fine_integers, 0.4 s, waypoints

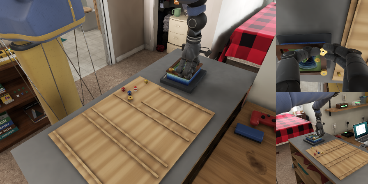R 851 41 938, 1 1 -100, -30 -95 -1, 8, tips 0 -16 158, 15 11 158, -15 19 159. Camera 953 -727 1438, -35 69 -63, 91 42 -4
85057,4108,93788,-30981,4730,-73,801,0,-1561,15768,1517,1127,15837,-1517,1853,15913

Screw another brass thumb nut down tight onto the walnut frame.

84866,4048,93780,-27150,15613,49,0,0,-75,14830,1517,65,15251,-1517,430,15218
